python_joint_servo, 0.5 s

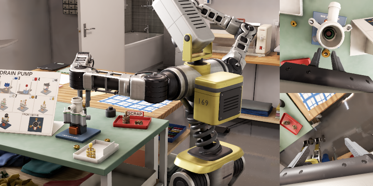R joints 145 62 -112 95 -63 115 -146, 370 -350 359, 0 0 -100, 0 -100 0, 110. L joints 92 30 -88 71 -90 96 147, 542 186 137, -2 5 -100, 96 27 -1, 31. Torso joints 443. Base. Camera -959 1225 704, 71 -65 -27, -68 -73 0
right.servo_j([2.528, 1.087, -1.959, 1.653, -1.094, 2.004, -2.555])
right.gripper.move(0.110)
left.servo_j([1.613, 0.520, -1.543, 1.245, -1.573, 1.675, 2.570])
left.gripper.move(0.031)
torso.move(0.443)
base.move(0.000, 0.000, 0.000)

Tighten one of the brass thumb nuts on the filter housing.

left.servo_j([1.612, 0.522, -1.543, 1.249, -1.574, 1.672, 2.554])
left.gripper.move(0.000)
